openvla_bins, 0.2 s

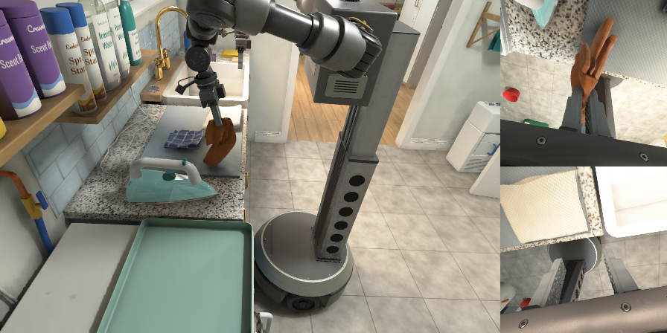R -46 -476 1370, -5 89 46, 0 -46 89, 50. L -103 -149 950, 21 81 55, 1 -57 82, 7. Base. Camera 681, 5 -79 -61

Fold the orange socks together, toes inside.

128 128 128 128 128 128 117 127 132 153 115 128 131 11 128 128 128
